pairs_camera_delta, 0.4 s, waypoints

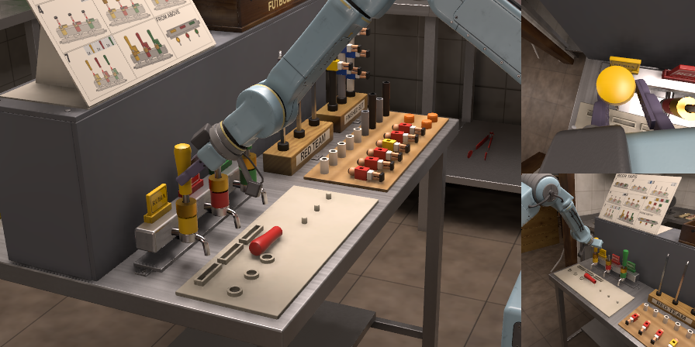R -130 6 1470, -73 59 35, 11 -40 91, 35. Base. Camera 741, -4 -92 -39

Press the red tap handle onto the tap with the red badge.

position x=+30 y=-7 z=-7 rotation rx=+3.4 ry=-1.5 rz=-7.9 | base forward=+0 left=+0 turn_left=+0.0
